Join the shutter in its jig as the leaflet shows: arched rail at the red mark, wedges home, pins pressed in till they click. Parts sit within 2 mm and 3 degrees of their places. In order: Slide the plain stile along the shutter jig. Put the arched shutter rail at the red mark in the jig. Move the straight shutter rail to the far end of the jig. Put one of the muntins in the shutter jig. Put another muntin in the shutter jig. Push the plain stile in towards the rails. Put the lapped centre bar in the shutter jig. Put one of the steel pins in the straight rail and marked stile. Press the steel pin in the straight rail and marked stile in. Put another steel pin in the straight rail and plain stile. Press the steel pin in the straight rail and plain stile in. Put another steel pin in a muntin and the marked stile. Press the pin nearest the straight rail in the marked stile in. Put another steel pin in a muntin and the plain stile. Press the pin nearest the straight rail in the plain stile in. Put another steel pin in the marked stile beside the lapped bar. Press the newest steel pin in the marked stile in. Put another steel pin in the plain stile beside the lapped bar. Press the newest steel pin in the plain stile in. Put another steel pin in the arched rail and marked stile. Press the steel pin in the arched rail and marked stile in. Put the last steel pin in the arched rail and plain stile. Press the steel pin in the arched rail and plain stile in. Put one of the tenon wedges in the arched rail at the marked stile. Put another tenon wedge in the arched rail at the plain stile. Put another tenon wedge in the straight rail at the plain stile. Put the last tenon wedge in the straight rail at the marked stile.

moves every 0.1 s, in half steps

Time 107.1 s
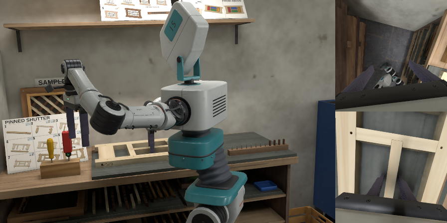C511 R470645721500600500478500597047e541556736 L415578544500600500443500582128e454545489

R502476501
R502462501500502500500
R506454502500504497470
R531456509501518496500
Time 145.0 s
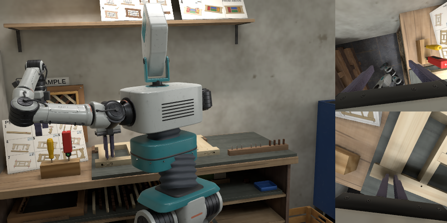C511 R417636674500600500588500547017e488566697 L364578591500600500483500598128e377544524

hold
R500496500
hold
hold
R507490504
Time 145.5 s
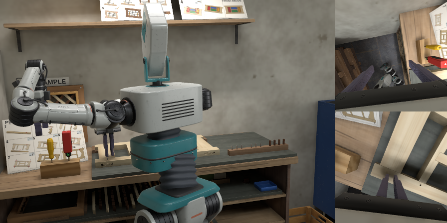C511 R417634674500600500588500547017e488565697 L365578591500600500483500599128e377544524

R519482508500498500500
R542482522500494502500
R568486534500492502500
R592490546500490502500
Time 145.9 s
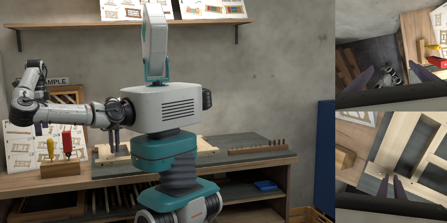C511 R426631679499600501587501550017e498564704 L365578591500600500483500599128e377544524

R608494554501488502500
R616498558501486502500
R618500559500486502500
R618502559500486500500
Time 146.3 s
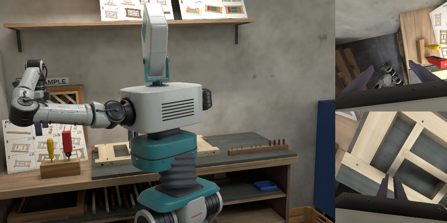C511 R451630691495600501581503558017e525563714 L365578591500600500483500599128e377544524

R618502559502486500500
R618500557502486500500
R619500553502486500500
R622502549502488500500
